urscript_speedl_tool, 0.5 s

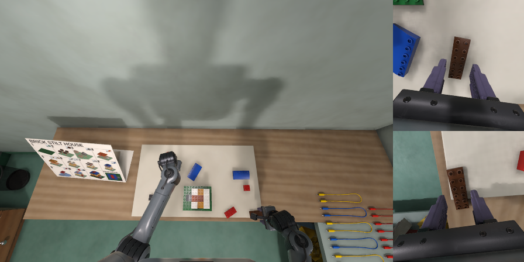R 340 909 -104, 0 100 0, -9 0 100, 46. L -128 909 140, 0 100 0, -98 0 20, 46. Base. Head 0 68. Camera 1766, 0 93 37, 100 0 0

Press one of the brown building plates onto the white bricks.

speedl(in_tool([-0.001, 0.000, 0.002, 0.00, 0.00, 0.00]), a=5) # right
rq_move(131) # right
speedl(in_tool([0.001, -0.001, 0.029, 0.00, 0.00, 0.00]), a=5) # left
rq_move(131) # left
set_base([0.000, 0.000, 0.000])
set_head([0.00, 0.00])
